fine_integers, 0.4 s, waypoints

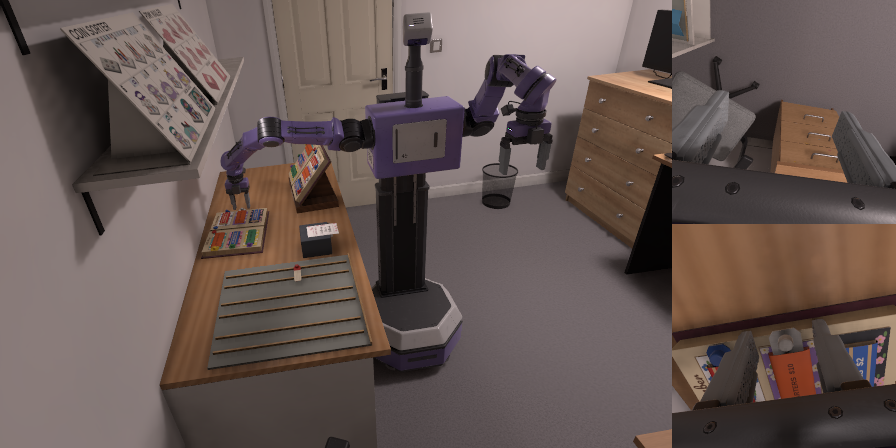R -121 -720 49, 0 0 -100, 7 100 0, 50. L 589 139 410, 0 0 -100, 0 100 0, 94. Base. Camera 1563 -453 884, -86 7 -51, 13 99 -8
-12075,-71951,4893,-1039,-31389,46,4987,58883,13870,41024,-4,31414,1,9400,0,0,0

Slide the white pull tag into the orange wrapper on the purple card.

-12073,-71967,4975,-1038,-31388,61,1987,58871,13860,41031,-11,31411,-7,9400,-1,1,-4
